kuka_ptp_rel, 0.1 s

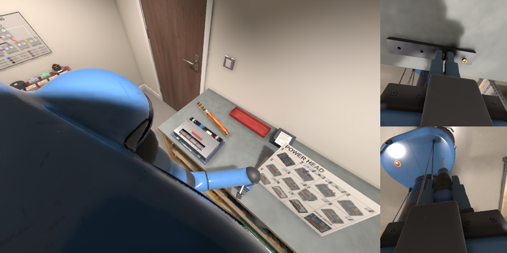R joints 4 -42 108 0 -66 1, 139 -220 798, 0 0 -100, -9 -100 0, 30. L joints -39 9 79 0 -88 40, 399 -41 855, 0 0 -100, 1 -100 0, 8. Torso joints 814. Base. Head 44 56. Camera 81 49 1728, 40 39 -83, 69 -72 0

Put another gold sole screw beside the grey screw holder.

R: PTP_REL {A1 -0.07, A2 -0.01, A3 0.01, A4 0.00, A5 0.01, A6 0.07}
R: GRIP(0.1)
L: GRIP(21.9)
